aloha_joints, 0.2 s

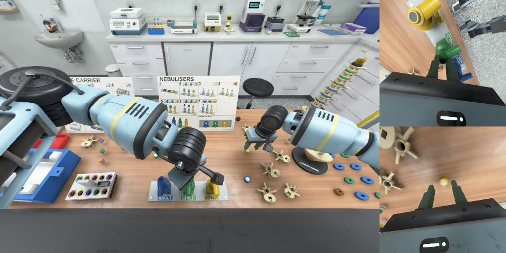R joints 90 53 -87 99 75 -77 45, 485 -299 54, 1 2 -100, -3 100 2, 41. L joints 115 12 -106 122 -96 76 -23, 309 5 140, 0 0 -100, -73 68 0, 17. Torso joints 443. Base. Head 0 50. Camera 169 0 591, 64 0 -77, 0 -100 0
[2.008, 0.212, -1.847, 2.127, -1.674, 1.320, -0.397, 0.16, 1.572, 0.931, -1.519, 1.726, 1.305, -1.335, 0.792, 0.38, 0.443, 0.000, 0.000, 0.000, 0.000, 0.879]

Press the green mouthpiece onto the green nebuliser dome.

[2.007, 0.212, -1.847, 2.128, -1.675, 1.320, -0.396, 0.08, 1.572, 0.931, -1.519, 1.726, 1.305, -1.335, 0.792, 0.38, 0.444, 0.000, 0.000, 0.000, 0.000, 0.878]
